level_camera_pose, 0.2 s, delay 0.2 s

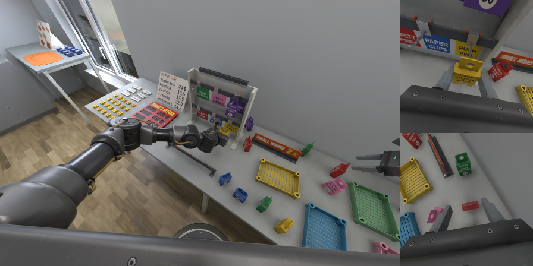R 725 552 296, -37 81 44, 77 0 64, 69. L 131 568 484, 48 55 68, 82 0 -57, 53. Base. Camera 693, 0 76 65, 100 0 0
R681638324463581544577500564069 L533642371548555568582500443053 B500500500

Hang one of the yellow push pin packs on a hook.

R684642323462582543575500567069 L533642371548555568582500442051
